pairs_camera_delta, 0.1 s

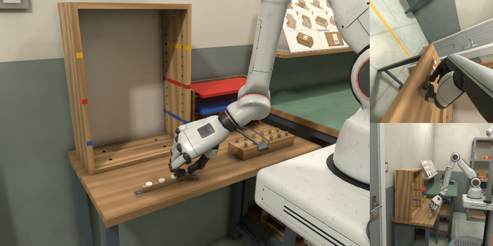R 0 147 924, -32 68 66, -85 10 -52, 0, tips 24 50 155, 26 82 157, 9 62 101, -14 57 90, -30 56 81. Base. Camera 480, 0 -94 -35

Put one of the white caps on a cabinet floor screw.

position x=+0 y=+0 z=+0 grip=-1 thumb thumb_x=+0 thumb_y=+1 thumb_z=-1 index index_x=+0 index_y=-2 index_z=-1 middle middle_x=+0 middle_y=+0 middle_z=-1 ring ring_x=+0 ring_y=+0 ring_z=-1 little little_x=+0 little_y=+0 little_z=+0
